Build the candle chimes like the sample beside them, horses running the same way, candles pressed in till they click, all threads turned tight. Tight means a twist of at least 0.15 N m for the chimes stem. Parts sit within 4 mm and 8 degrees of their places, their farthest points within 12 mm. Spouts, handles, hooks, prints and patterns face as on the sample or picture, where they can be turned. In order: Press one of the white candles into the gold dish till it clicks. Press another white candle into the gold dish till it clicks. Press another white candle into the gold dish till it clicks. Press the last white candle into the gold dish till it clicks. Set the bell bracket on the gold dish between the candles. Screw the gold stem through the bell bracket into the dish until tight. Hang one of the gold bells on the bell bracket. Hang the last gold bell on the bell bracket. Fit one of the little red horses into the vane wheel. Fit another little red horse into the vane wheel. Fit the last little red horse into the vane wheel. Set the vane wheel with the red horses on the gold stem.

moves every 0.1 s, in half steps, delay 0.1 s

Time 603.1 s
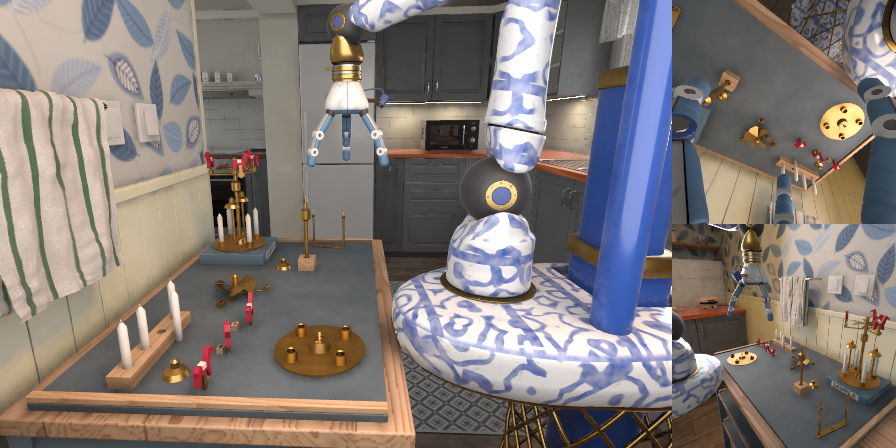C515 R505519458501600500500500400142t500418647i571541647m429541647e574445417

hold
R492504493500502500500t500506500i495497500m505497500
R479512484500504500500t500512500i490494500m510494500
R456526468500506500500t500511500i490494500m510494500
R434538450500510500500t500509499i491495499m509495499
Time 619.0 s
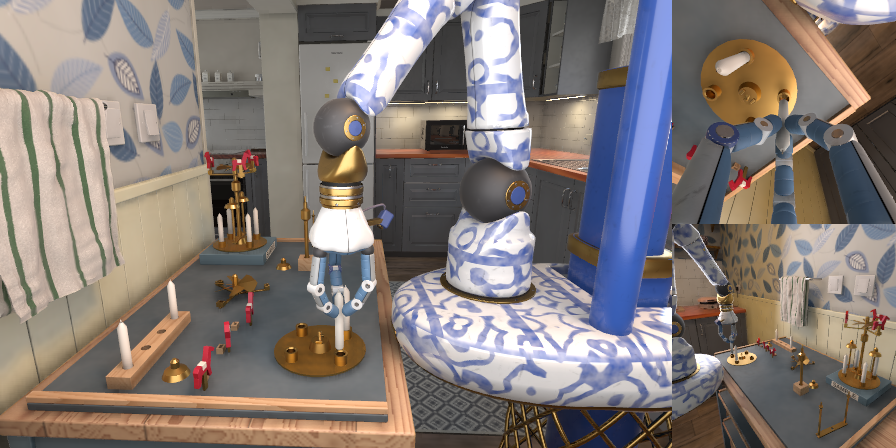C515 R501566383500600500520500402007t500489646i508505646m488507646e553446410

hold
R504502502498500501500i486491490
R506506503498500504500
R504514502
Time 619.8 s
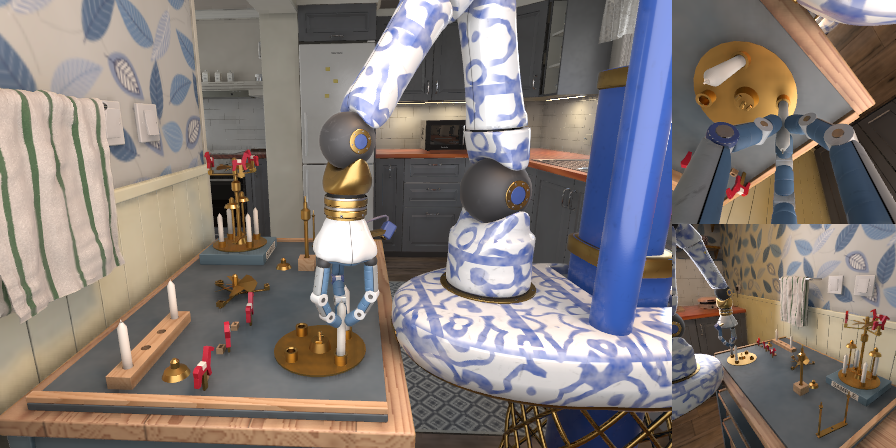C515 R502571384498600499520499402007t500489646i508505646m489507646e551446409

R500518500
R501520502
R503524501
hold
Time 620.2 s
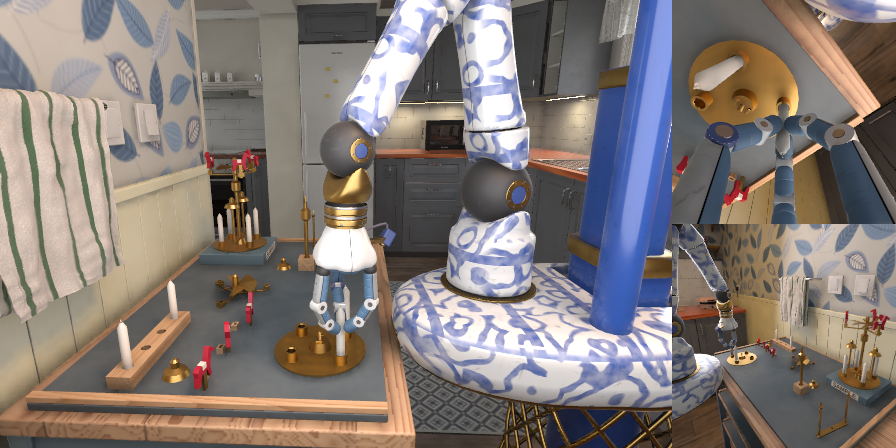C515 R502573384497600499520499402006t500490645i508505645m488507645e548447408

hold
R501512502
R501502502
R503496501
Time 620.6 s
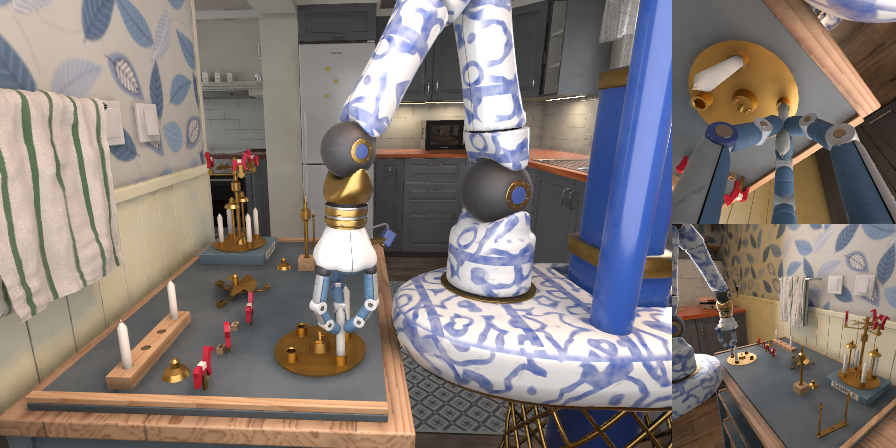C515 R502573384497600499520499402007t500490645i508505645m488507645e549447408

R503492501
hold
R500494500
hold
Rt500512494i485492491
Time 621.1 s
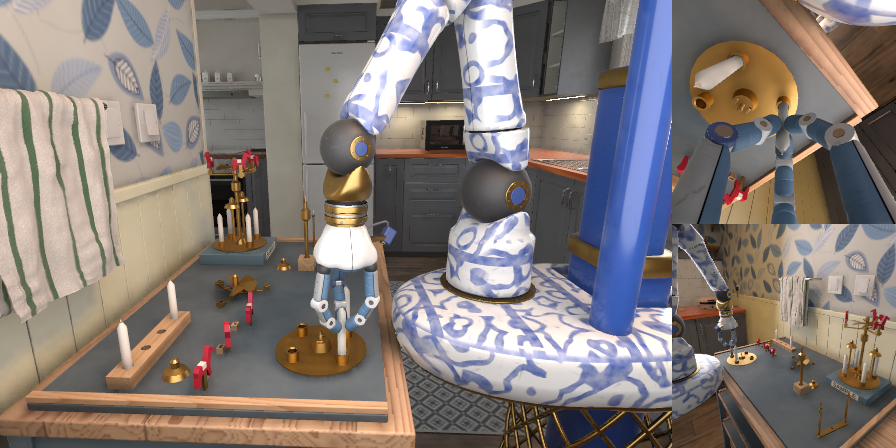C515 R502572384498600499520499402007t500489646i508504645m488507645e549447408

Rt500509495i488494493m511493494
Rt500503499i496498498m504498498
Rt500499500i501500500m500501500
Rt500499500i501500500m499501500
R500494500t500498499i501501499m499501499
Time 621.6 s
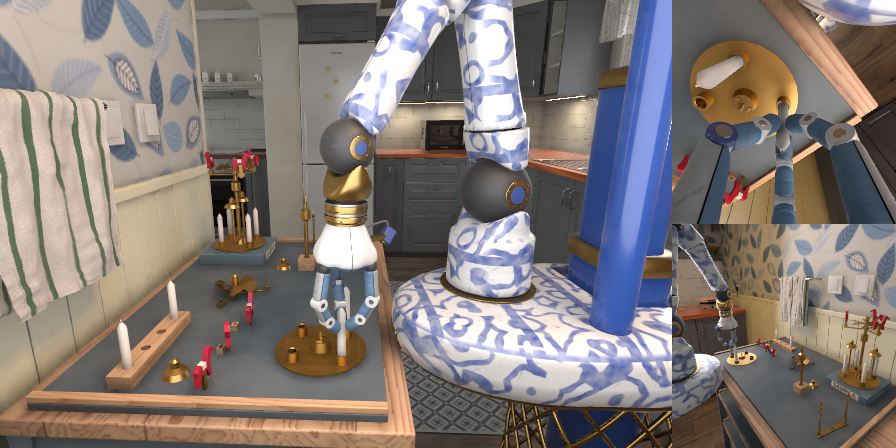C515 R502572384498600499520499402010t500487646i510505646m487508646e550447408

R500480500t500498499i502501499m498501499
R500460500t500494500i507504500m495502500
R498442501t500488501i512507501m490506501
R491434505t500489501i511507501m491505501
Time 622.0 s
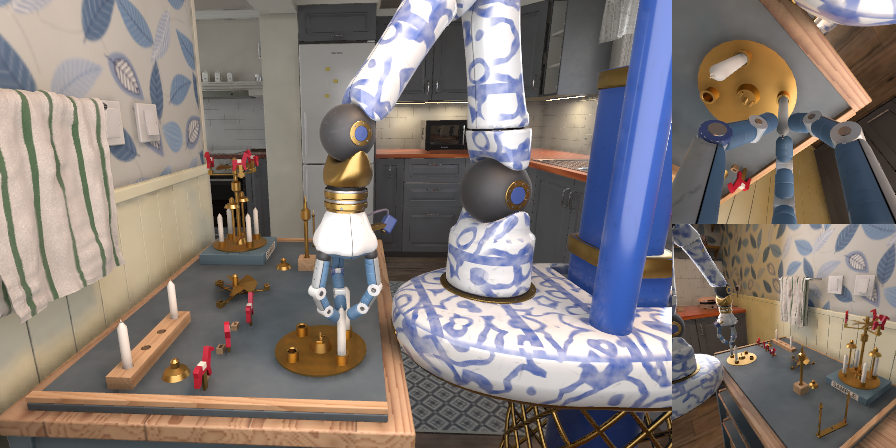C515 R502566384498600499520499402019t500483646i514507646m484510645e553446410

R467444514i508505501m494503501
R438460524t500497500
R405478536
R386492547502500499500t500499500
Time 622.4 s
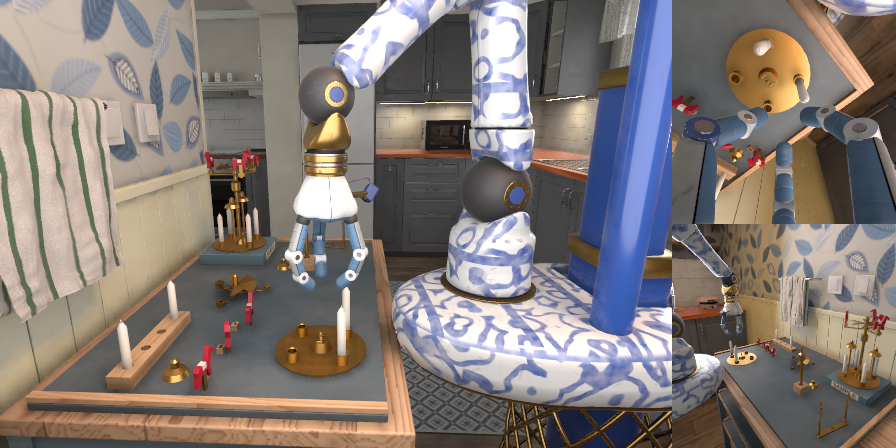C515 R493555387498600499520499402038t500473646i523513647m477513646e557445412

R377502550
R377510550
R378514549e402534489
R377518550501500502500
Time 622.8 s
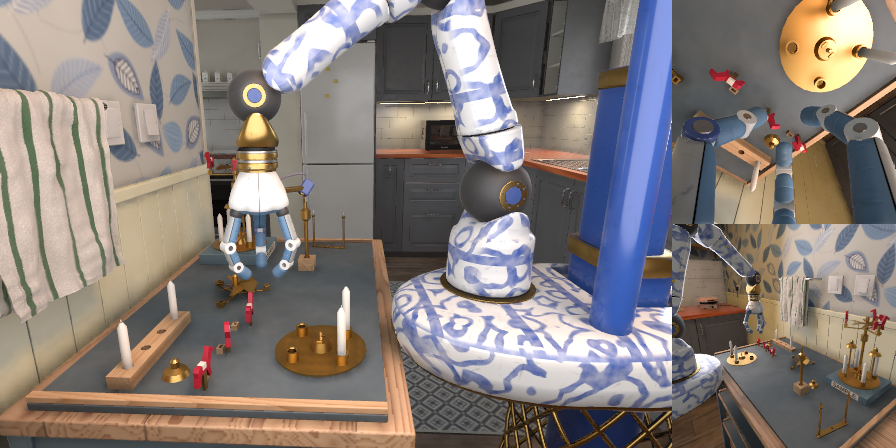C515 R467556397500600499520499402038t500473646i523513647m476513647e539449410

R377520550503500501500
R378522549
R383522546
R393522543
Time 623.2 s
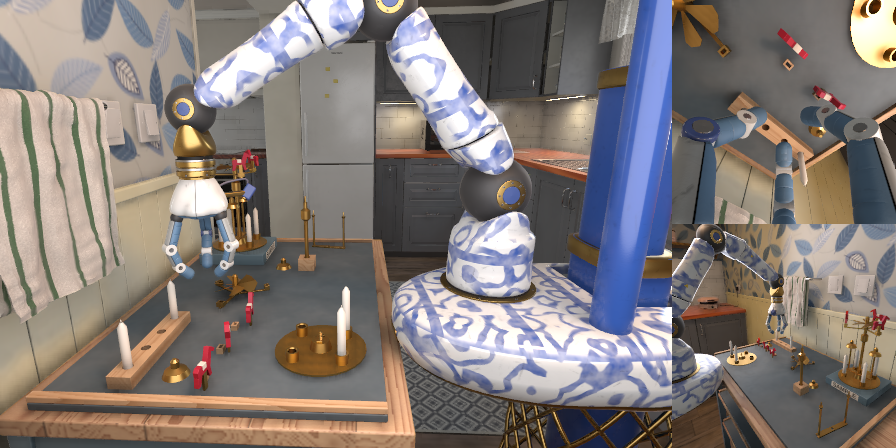C515 R442560408501600500520500402038t500473646i523513647m476513647e517460410

R418518533
R446514522
R474508510501500502500
hold
